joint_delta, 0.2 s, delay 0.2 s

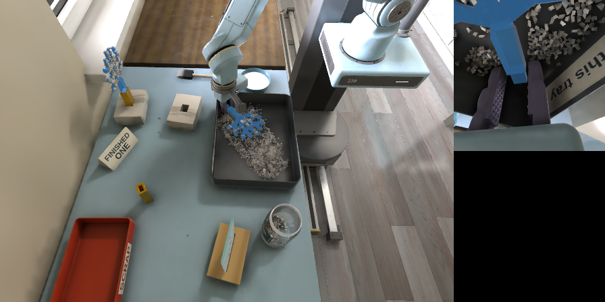R joints 76 54 26 86 -38 54 80, 355 -505 17, 4 4 -100, 68 -73 0, 26. Torso joints 485. Base. Camera 865 -498 614, -51 0 -86, -2 100 1

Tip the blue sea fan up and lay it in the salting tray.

R495491504499506511499500
